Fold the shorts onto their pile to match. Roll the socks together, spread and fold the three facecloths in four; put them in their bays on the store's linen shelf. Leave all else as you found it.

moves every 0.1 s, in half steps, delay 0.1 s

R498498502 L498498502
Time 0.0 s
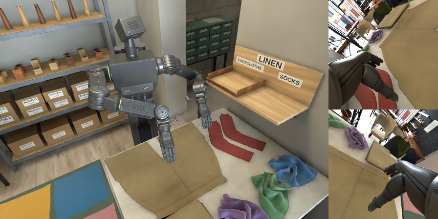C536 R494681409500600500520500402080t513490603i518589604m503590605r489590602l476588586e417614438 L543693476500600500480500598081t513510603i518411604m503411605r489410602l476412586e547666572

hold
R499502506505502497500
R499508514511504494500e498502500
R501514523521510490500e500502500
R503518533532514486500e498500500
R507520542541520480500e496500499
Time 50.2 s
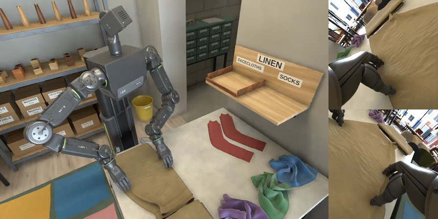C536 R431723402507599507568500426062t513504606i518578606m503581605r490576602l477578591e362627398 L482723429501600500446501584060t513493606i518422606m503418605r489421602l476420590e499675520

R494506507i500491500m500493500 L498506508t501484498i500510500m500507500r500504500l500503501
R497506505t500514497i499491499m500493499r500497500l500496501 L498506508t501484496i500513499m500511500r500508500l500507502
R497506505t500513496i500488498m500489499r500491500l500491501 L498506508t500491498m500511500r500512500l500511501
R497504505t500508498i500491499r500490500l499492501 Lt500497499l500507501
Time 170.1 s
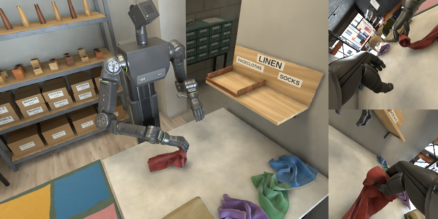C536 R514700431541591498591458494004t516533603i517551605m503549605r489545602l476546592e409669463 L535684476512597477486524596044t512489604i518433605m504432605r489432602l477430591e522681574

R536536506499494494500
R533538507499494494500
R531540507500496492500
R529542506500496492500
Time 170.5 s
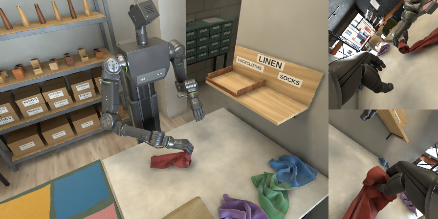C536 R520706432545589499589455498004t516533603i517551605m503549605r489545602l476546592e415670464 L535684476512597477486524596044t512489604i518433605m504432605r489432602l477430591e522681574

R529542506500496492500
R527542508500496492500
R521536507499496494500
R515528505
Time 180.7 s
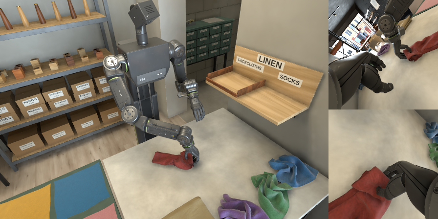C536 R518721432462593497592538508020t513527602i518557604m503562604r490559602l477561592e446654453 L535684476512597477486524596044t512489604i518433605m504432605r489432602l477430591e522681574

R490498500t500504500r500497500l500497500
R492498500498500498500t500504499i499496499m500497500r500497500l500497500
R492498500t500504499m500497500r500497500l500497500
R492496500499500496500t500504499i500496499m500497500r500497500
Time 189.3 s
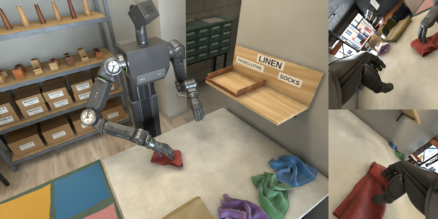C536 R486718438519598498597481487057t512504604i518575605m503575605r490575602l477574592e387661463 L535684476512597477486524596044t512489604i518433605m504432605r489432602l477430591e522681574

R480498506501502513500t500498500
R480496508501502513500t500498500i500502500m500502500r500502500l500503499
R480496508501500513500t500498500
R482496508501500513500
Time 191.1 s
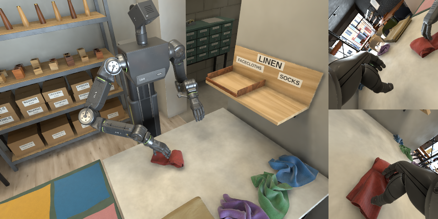C536 R481716438505600499599494486063t512502604i518577605m504577605r489578602l477579590e386659462 L535684476512597477486524596044t512489604i518433605m504432605r489432602l477430591e522681574

R552468487503498525500
R562472489504498528500
R567478492504500528500
R571484493504500529500
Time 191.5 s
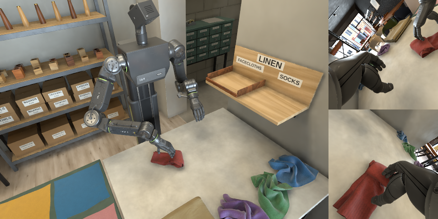C536 R488711436493600501599507487061t512502604i518576605m504576605r489577602l477578590e397660457 L535684476512597477486524596044t512489604i518433605m504432605r489432602l477430591e522681574

R577494494504500529500
R581502493503500531500e628482469
R575510494503500531500e624470468
R561516493503500531500e613460470
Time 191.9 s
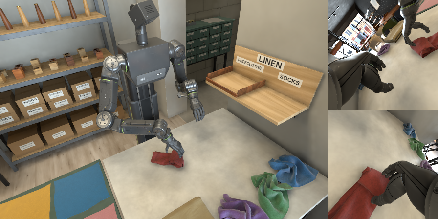C536 R500710434477597504596524487061t512502604i518576605m504576605r489577602l477578590e415660452 L535684476512597478486524596044t512489604i518433605m504432605r489432602l477430591e522681574

R540528496502500527500e588466480
R521540498501500523500e567480494
R506544499500500516500
R500542500500500510500
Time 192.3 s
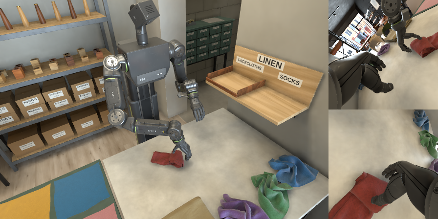C536 R507715434460591506590541488061t512502604i518576605m504576605r489577602l477578590e433654448 L535684476512597477486524596044t512489604i518433605m504432605r489432602l477430591e522681574

R500528502
R500516502500500502500
hold
hold
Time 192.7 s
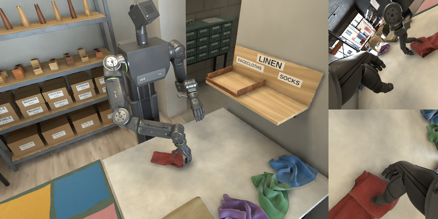C536 R508719433456590506589544488061t512502604i518576605m504576605r489577602l477578590e435655450 L535684476512597477486524596044t512489604i518433605m504432605r489432602l477430591e522681574

hold
R494500501t500502500i500498500m500498500r500498500l500498501
R491500502500500502500t500505500m500499500r500494500l500495502
R487500501t500503500m500498500r500498500l500496501
R487500503501498504500t500505500i500495500m500495500r500495500l500495501
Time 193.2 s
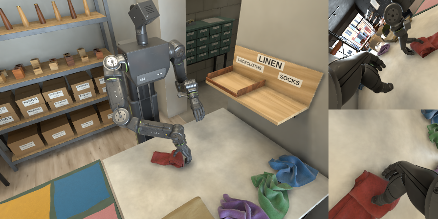C536 R507720433456590506589544488059t512504604i518575605m504575605r490575602l477576591e435655450 L535684476512597477486524596044t512489604i518433605m504432605r489432602l477430591e522681574

R487502503t500504500
R487502503501498504500t500505500i500495500m500495500r500495500l500496500e497492493
R487502503t500505500i500495500m500495500r500496500e496490491
R487500501500500502500i500498500m500499500r500495500l500496500e493492492
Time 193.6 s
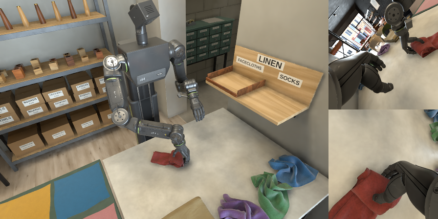C536 R505720434454589506588546489047t512509604i518569605m504570605r490569602l477570592e434654449 L535684476512597477486524596044t512489604i518433605m504432605r489432602l477430591e522681574

R485500503t501508500i500496500m500498500r500495500l500496500
R487498501t501510499i500495499m500497499r500496500l500496500
R487500503r500497500l500497500
R489500502t500507499i500495500m500496500r500496500l500496500
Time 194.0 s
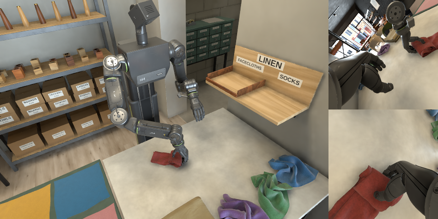C536 R503720434454588506588547489037t513516604i518565605m504567605r490564602l477566592e432654448 L535684476512597477486524596044t512489604i518433605m504432605r489432602l477430591e522681574

R489500502498500498500t500505499i500496500m500496500r500496500l500496500
R491498502499500496500t500505499i500496500m500496500r500496500l500496500
R491498502t500504500i500496500m500497500r500496500l500497500
R493496503499500496500t500504500m500497500l500497500
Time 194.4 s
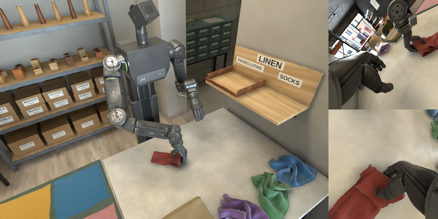C536 R502720434455589505588546489025t513523603i518560605m504562605r490559602l477561592e430654448 L535684476512597477486524596044t512489604i518433605m504432605r489432602l477430591e522681574

R493496503499500496500t500504500i500497500m500497500r500497500l500497500
R493496503t500505499i500496499m500497500r500497500l500497500
R495496503501500496500i500496499m500497500r500497500l500497500
R498496502501500496500t500505499r500497500l500497500
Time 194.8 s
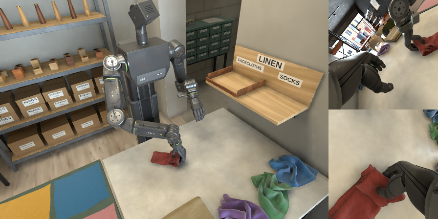C536 R501720434456590505589544488020t513525603i518557605m504559605r490556602l477558592e428654448 L535684476512597477486524596044t512489604i518433605m504432605r489432602l477430591e522681574

R498496502i500497500m500498500
hold
Rt501505499i500496500m500498500r500498500l500498500
hold
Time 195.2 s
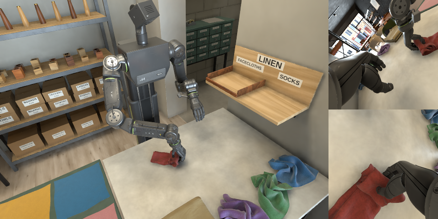C536 R501719434458591505590543489016t513527603i518555605m504556605r490553603l477554592e427654448 L535684476512597477486524596044t512489604i518433605m504432605r489432602l477430591e522681574

Ri500496499m500498500r500498500l500498500
Rt500505499m500498500r500498500
Rt500506499l500499500
Ri499496499m500498499r500498499l500499500
Rl500499500
Rt501506498r500498500l500499500
Rm500498500l500499500
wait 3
R498496502497502493500
R495492503497502485500
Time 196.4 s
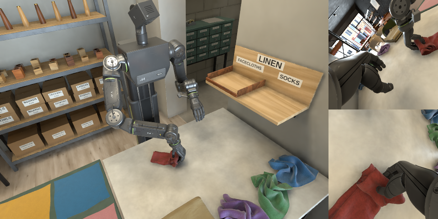C536 R501719434458590505590543489014t513527604i517554605m504553605r489550603l477551592e427654448 L535684476512597477486524596044t512489604i518433605m504432605r489432602l477430591e522681574

R493486505497502477500
R491482504496504471500
R489480504495504468500
R487480503495504466500i500496499
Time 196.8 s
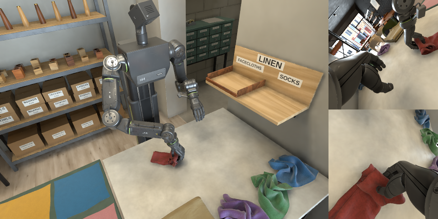C536 R500718434469595504594531487013t513527603i517554605m504553605r489550603l477551592e418655448 L535684476512597477486524596044t512489604i518433605m504432605r489432602l477430591e522681574

R487484505495504466500
R487486505496504464500
R487490505493504466500
R486490507493504466500
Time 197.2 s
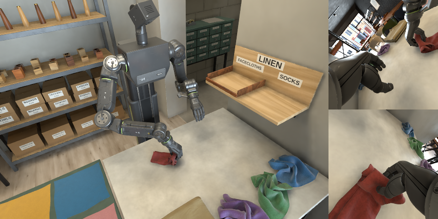C536 R499715435488599502598512484013t513528603i517554605m504553605r489550603l477551592e408657450 L535684476512597477486524596044t512489604i518433605m504432605r489432602l477430591e522681574

R484492507493504466500
R482494506493504466500
R482496506494504464500
R482496508493504466500
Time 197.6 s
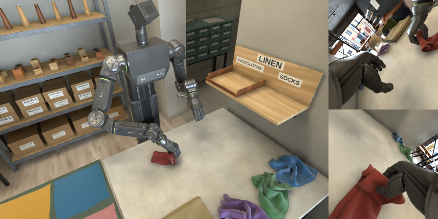C536 R497714435507600498598493481013t513528603i517554605m504553605r489550603l477551592e398658454 L535684476512597477486524596044t512489604i518433605m504432605r489432602l477430591e522681574

R482496508493504466500
R482498508493504466500
R482498508493504466500
R482500508493504466500t500506499
